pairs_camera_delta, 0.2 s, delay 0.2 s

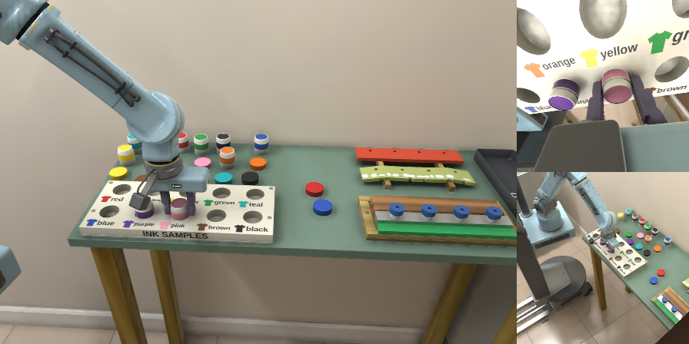R -171 70 782, 1 83 56, 100 3 -5, 35. Base. Camera 535, 0 -83 -56

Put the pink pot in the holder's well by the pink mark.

grip=+15
